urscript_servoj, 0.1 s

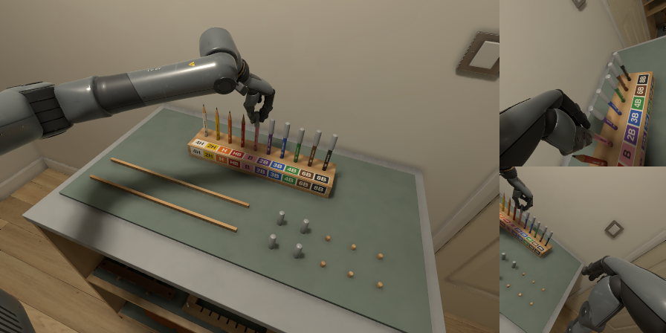R joints 51 92 -31 119 92 -66 22, 565 -279 332, 0 1 -100, 92 38 0, 96, tips 17 -13 122, 29 106 123, 6 107 125, -18 107 121. L joints 45 55 -38 96 51 -66 26, 689 243 174, 5 5 -100, -96 26 -3, 7, tips 16 -34 124, 24 -56 125, 6 -59 124, -13 -41 60. Torso joints 643. Base. Camera 209 -131 562, 56 46 -69, 66 -75 4
servoj([0.8864, 1.6088, -0.5470, 2.0692, 1.6025, -1.1542, 0.3826]) # right
rq_move(0) # right
set_thumb([0.017, -0.013, 0.122]) # right
set_index([0.029, 0.106, 0.123]) # right
set_middle([0.006, 0.107, 0.125]) # right
set_ring([-0.018, 0.107, 0.121]) # right
servoj([0.7848, 0.9599, -0.6554, 1.6792, 0.8817, -1.1536, 0.4474]) # left
rq_move(237) # left
set_thumb([0.016, -0.034, 0.124]) # left
set_index([0.024, -0.056, 0.125]) # left
set_middle([0.006, -0.059, 0.124]) # left
set_ring([-0.013, -0.041, 0.060]) # left
set_torso([0.643])
set_base([0.000, 0.000, 0.0000])

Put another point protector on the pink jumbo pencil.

servoj([0.7865, 0.9600, -0.6549, 1.6791, 0.8832, -1.1551, 0.4467]) # left
rq_move(241) # left
set_ring([-0.013, -0.042, 0.060]) # left
set_base([0.000, 0.000, -0.0004])
